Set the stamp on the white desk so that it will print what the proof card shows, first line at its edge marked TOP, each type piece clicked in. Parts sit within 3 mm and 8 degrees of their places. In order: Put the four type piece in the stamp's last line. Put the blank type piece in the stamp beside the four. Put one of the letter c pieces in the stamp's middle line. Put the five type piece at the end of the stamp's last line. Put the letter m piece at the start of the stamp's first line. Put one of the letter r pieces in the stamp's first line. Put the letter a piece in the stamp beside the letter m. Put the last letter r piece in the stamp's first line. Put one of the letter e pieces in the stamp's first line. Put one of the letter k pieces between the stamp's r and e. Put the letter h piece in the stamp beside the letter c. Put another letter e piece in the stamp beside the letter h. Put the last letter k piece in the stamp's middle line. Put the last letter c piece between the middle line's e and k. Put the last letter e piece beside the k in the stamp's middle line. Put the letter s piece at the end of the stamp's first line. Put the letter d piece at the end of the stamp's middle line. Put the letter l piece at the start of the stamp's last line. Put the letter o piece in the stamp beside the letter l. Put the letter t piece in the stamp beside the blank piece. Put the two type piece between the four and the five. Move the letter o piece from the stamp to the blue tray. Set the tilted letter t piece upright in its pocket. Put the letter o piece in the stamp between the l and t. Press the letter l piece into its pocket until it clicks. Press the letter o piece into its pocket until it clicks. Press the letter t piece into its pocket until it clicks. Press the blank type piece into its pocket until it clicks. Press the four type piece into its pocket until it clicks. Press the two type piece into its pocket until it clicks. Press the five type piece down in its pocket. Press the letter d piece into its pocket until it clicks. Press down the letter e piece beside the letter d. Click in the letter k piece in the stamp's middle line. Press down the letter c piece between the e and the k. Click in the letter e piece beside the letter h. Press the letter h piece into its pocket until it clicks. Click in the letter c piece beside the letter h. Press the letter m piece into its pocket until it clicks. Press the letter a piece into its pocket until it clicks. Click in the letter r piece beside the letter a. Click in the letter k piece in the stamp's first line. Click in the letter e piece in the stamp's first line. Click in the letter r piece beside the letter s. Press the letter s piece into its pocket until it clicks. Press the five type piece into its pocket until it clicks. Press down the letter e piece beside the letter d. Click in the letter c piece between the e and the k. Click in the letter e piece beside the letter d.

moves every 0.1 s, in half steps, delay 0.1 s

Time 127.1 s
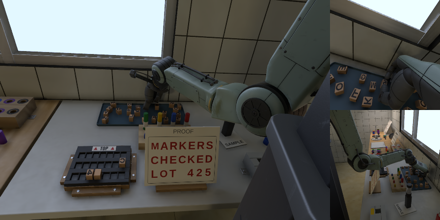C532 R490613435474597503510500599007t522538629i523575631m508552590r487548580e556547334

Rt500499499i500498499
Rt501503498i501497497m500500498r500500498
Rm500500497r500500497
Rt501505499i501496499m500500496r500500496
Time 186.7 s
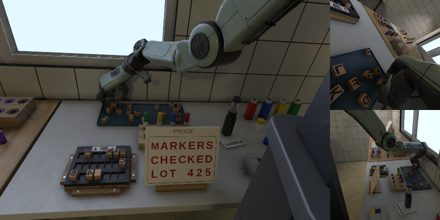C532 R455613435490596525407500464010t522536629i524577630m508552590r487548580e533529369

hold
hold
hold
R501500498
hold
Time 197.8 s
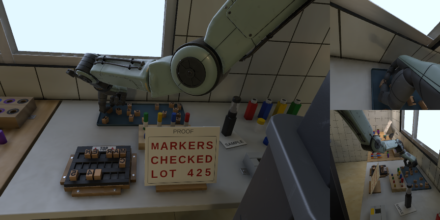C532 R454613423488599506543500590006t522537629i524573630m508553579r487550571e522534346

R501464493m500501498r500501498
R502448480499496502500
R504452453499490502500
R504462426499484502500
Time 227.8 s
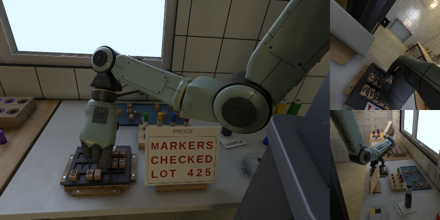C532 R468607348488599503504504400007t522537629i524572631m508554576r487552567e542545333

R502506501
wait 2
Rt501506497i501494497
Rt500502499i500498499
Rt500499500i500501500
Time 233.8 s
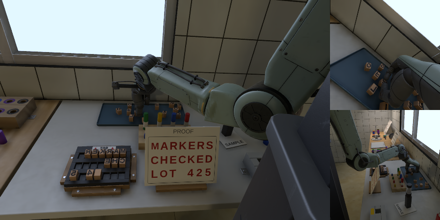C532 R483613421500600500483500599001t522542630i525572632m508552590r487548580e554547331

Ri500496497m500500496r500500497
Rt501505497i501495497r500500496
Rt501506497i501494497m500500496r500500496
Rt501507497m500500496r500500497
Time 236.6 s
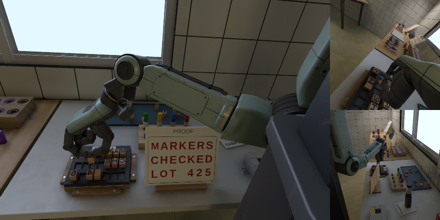C532 R460602348505600494400505495001t522542629i525571631m508554576r486551567e563549320

hold
hold
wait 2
R500506500500504503500
R502510501503508505500
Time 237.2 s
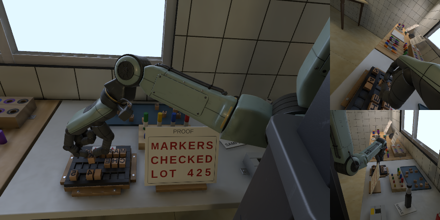C532 R460603348505600493400505495001t522542629i525571631m508554576r486551567e563549320

R503516500505508504500
R501518498
R500518500
R500516500
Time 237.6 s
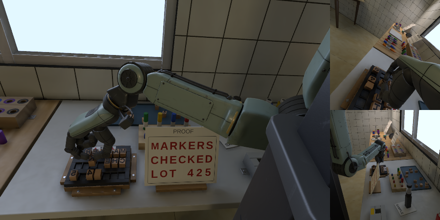C532 R460606348502600495400502500001t522542629i525571631m508554576r486551567e566549319

R500512500
R500508500
hold
hold
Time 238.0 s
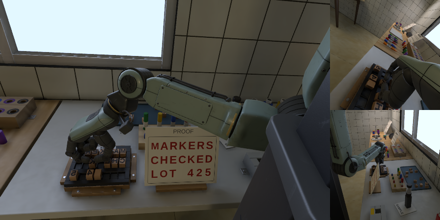C532 R460609348502600495400502500001t522542629i525571631m508554576r486551567e566549319

Rt501506497i500494497
Rt500502499i500498499
Rt500499500i501500500
Ri500501500
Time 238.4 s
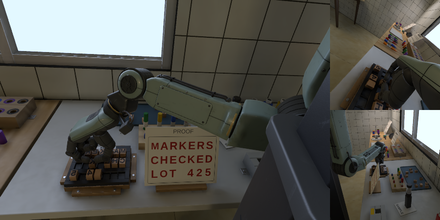C532 R460609349502600495400502500002t522542629i524571631m508554576r486551567e566549319

Rt500499500i500502500
Rt500497500i499503500m500499504r500499503
Rt500495500i499505500m500500507r500499506
Rm500500507r500499506
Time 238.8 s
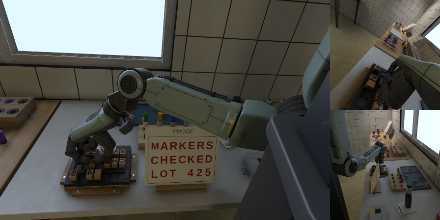C532 R460609349502600495400502500004t522540629i525573631m508553577r486551568e566549319

Rm500500507r500499507
Rm500499506r500499506
R500498500r500499505
R500492500i500500499m500500502
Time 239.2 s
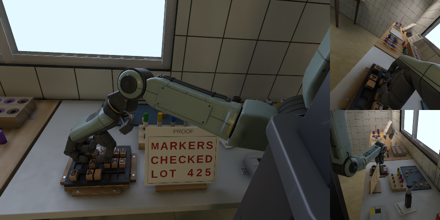C532 R460609349502600495400502500009t522536629i524577631m508552587r487549577e566549319

R500484506
R493476532502500501500
R487470563504502501500m500500501
R485476596506502500500
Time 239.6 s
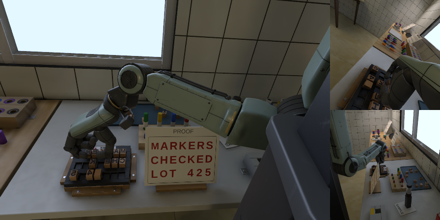C532 R459605351502600495400502500010t522536629i524577630m508552589r487549580e565549319

R488484620508502499500
R497490631511504499500
R510492631511504499500
R524494630510504501500
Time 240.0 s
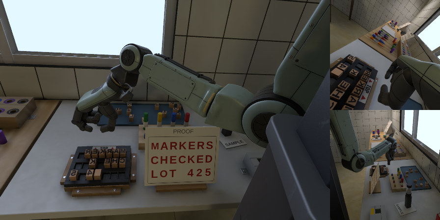C532 R457602373501600500400501501010t522536629i524577630m508552590r487549580e555548328

R536496628511504499500
R551500620511504499500
R567502612511502499500
R584504601511502499500
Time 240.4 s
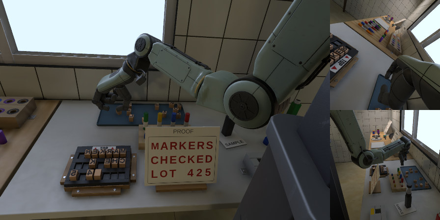C532 R465601405501600508400501505010t522536629i524577630m508552590r487549580e550545338

R596504590513504501500
R608508574514504499500
R617510558513504498500
R624514540513504498500
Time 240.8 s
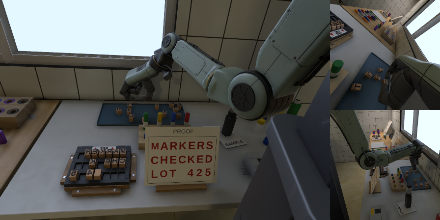C532 R486602426501599517400500507010t522536629i524577630m508552590r487549580e555545343

R625516525511504499500
R618522508510504498500
R602528499508504497500
R568536496505502497500
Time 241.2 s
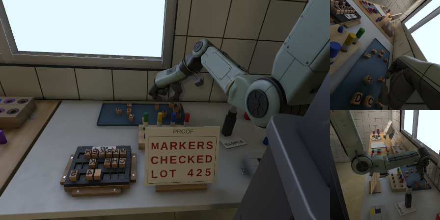C532 R509604432501597524400499509010t522536629i524577630m508552590r487549580e563547337

R532538497
R510528498503500497500
R501514498
hold
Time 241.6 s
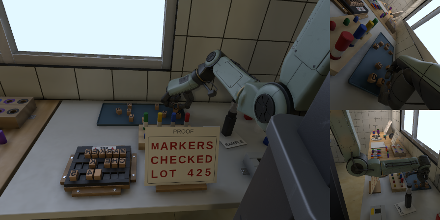C532 R522612432503596528401500510010t522536629i524577630m508552590r487549580e565548334

hold
R500500500
hold
hold
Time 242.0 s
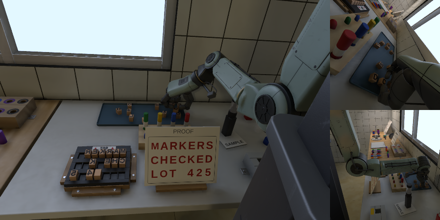C532 R522613432503596528401500510010t522536629i524577630m508552590r487549580e565548333

hold
R498500499499500502500
R497500500
hold
hold
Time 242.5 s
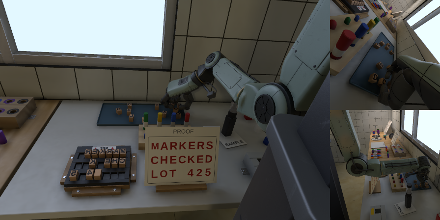C532 R522613432503596527401500510010t522536629i524577630m508552590r487549580e565548334

hold
Rt500503499i500497500
Rt500504499i500495500
Rt500504500
Rt500499500i500495500
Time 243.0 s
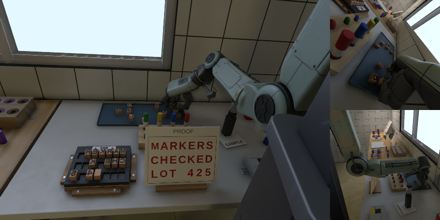C532 R522613432503596527401500510007t522537629i524576630m508552590r487549580e565548334

Rt500500499i500498499m500500499
Rt501503497i501496497m500500497r500500497
Rt501507497i501495497m500500496
Rm500500496r500500496
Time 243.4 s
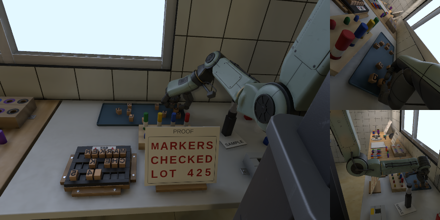C532 R522613432503596527401500510006t522537628i524573631m508552589r487549579e565548334

Rt501508497i501493497m500500496r500500497
Rm500500496r500500497
Rm500500496r500500497
Rm500500496r500501497
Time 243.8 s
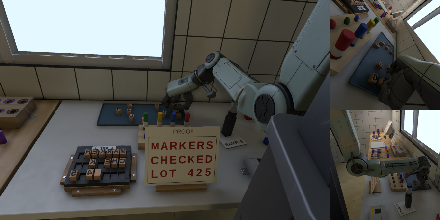C532 R522613432503596527401500510006t522538628i524573630m508552583r487549574e565548334

Rm500500496r500501497
R500496500
R500488500m500501497r500501497
R491472495500494500500
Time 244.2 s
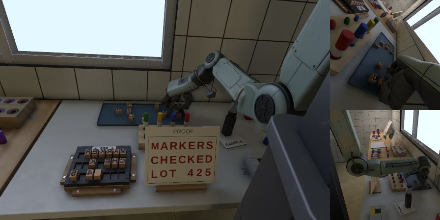C532 R522613432503596527401500510006t522538628i524573630m508552578r487550570e565548334

R478452489498486499500
R450446478498474499500m500501499r500501499
R415458457496456499500
R396472440496442499500
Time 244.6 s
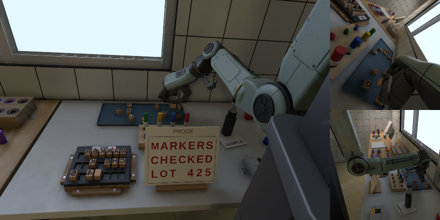C532 R516604429500596527400500499007t522538628i524573630m508554576r487551568e564548335

R392480429497438497500
R397484420497440497500
R402488411496442499500
R410490402496442499500
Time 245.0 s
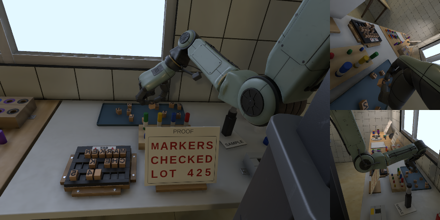C532 R493599414492597524410503456007t522538628i524573630m508554575r487552568e558546340

R418494396497440497500
R428498388497442497500
R439498382497442497500
R448500377497442497500
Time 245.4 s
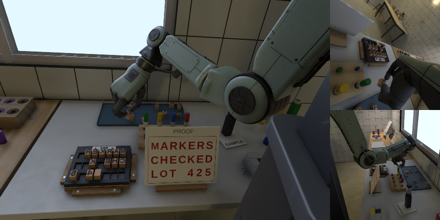C532 R475597391485597517437504422007t522538628i524573630m508554575r487552568e551545340

R458504375497442497500
R468508379498444496500
R479512388498448496500
R486516407497458497500
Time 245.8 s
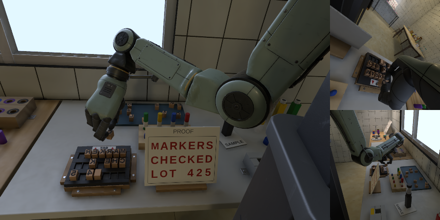C532 R466598367483598510471505404007t522538628i524573630m508554575r487552568e545545336

R492520434498470499500
R496520462498482499500
R499514483497492500500
R500506497
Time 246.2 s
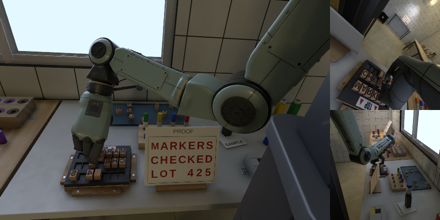C532 R463602348483598506500506400007t522538628i524573630m508554575r487552568e542545333

hold
R500502500500500500500
R500500500
hold
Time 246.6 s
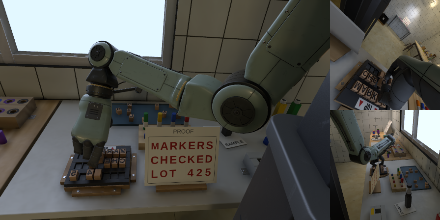C532 R463603348482598505501505400007t522538628i524573630m508554575r487552568e542545333

hold
hold
R500504500497498503500
R500510500496496505500
R500514500496496505500
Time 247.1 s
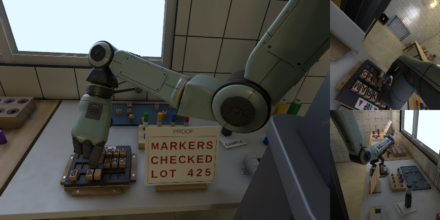C532 R463603348481598504502504400007t522538628i524573630m508554575r487552568e542545333

R500516500
R501516498
R501514498
R500510500
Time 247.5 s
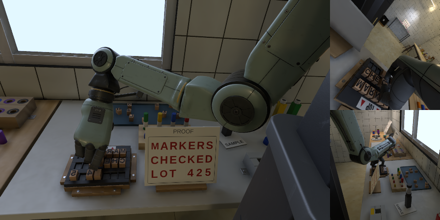C532 R463606348479598502504502400007t522538628i524573630m508554575r487552568e542545333

R500506500
hold
hold
R500500500
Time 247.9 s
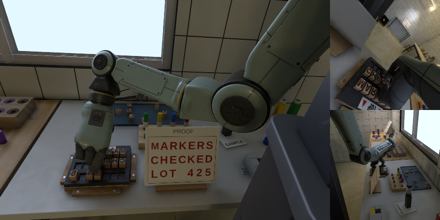C532 R463608348480598502504502400007t522538628i524573630m508554575r487552568e542545333

hold
Rt501506498i501495498
Rt500502499i500498499
Rt500499500i500501500
hold
Rt500498500i500501500
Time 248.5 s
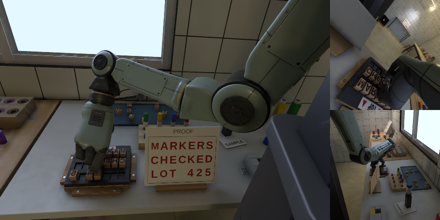C532 R463608348480598502504503400008t522537628i524573630m508554575r487552568e542545333

Ri499503500m500499505r500498504
R500498500t500499500m500498509r500497507
R500492500i500502500m500498509r500497508
R500484503500502500500m500500507r500499507
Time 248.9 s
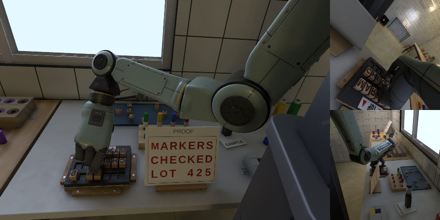C532 R463608348480598502504503400010t522536628i523576630m508552582r487549573e542545333

R498478514500518497500m500500505
R496474529500538494500r500500503
R494478546498556493500m500500502
R495486557497568492500r500500501
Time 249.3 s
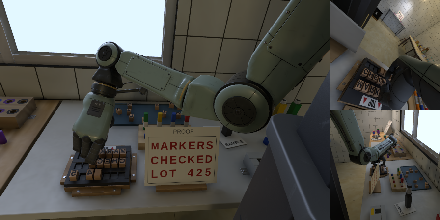C532 R462603352483598505484503401010t522536628i524577631m508552588r487548579e543545333

R498490562497574492500
R501492568497574492500
R506494572495574493500
R510498573492574493500
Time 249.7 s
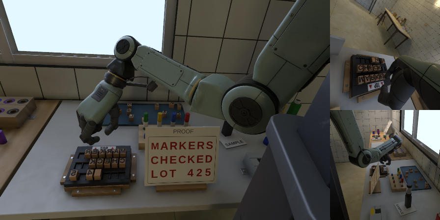C532 R462601367494599508434502425010t522536628i524577631m508552589r487548580e548546334

R515498574493576496500
R520500577493576496500
R528502578491574498500
R531502580493574499500
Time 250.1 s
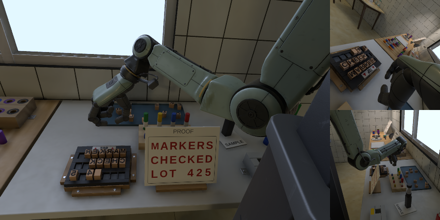C532 R466601383501600502404501474010t522536628i524577631m508552589r487548580e553547333

R536502580493574499500
R542504580493574502500
R548504579493574502500
R554506577495572503500
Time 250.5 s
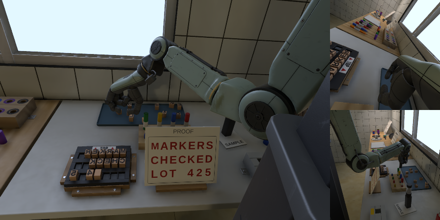C532 R473601399500600495403501523010t522536628i524577631m508552589r487548580e557548332

R561506575495572506500
R568508574495572506500
R573508572496572505500
R578510566496570505500
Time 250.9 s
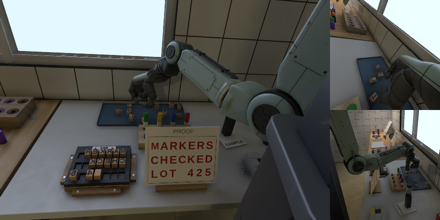C532 R488602417490599490434501575010t522536628i524577631m508552589r487548580e561548329

R585512561498570506500
R589512557499570507500
R592514549502568507500
R595516544500564506500
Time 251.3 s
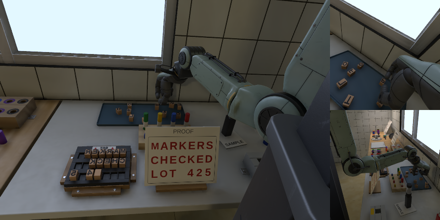C532 R506604431480598496482501598010t522536628i524577631m508552589r487548580e563549327

R591520535500560506500
R580522528502552504500
R555530516503534500500
R530534508501518498500
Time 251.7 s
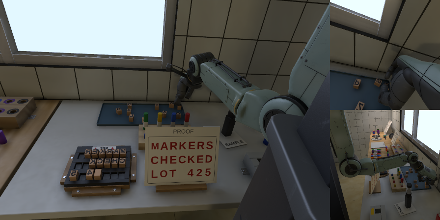C532 R524608439474596505523501597010t522536628i524577631m508552589r487548580e565549324

R513528501501508498500
R503514500
hold
R500502500
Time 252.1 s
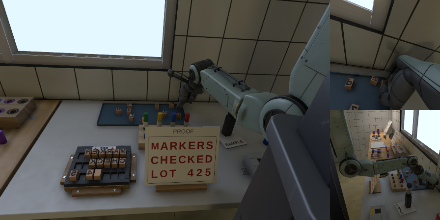C532 R527613439475597507529500596010t522536628i524577631m508552589r487548580e565549324

hold
hold
hold
R500500497500502500500t500503500i500497500
R500500497500506500500t500505500i500495500
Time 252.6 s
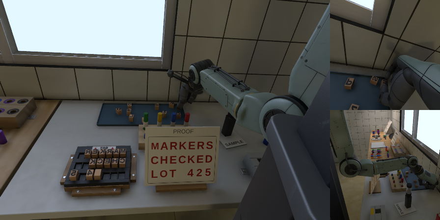C532 R527613439475597508529500596010t522536628i524577631m508552589r487548580e565549324

R500500497i500495500
Rt500498500i500499500
Rt501501499i501497498m500500499r500500499
Rt501504498i501494497m500500496r500500496
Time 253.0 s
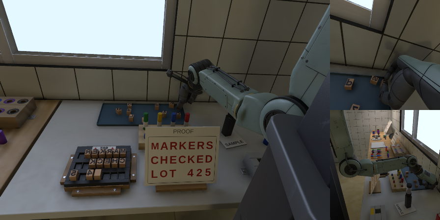C532 R527613439476597508531500595007t522538629i524574631m508552589r487548580e565549324

Ri501496498
Rt500503498m500500496r500500496
Rm500500496r500500497
Rt500504498i501495498m500500496r500500497
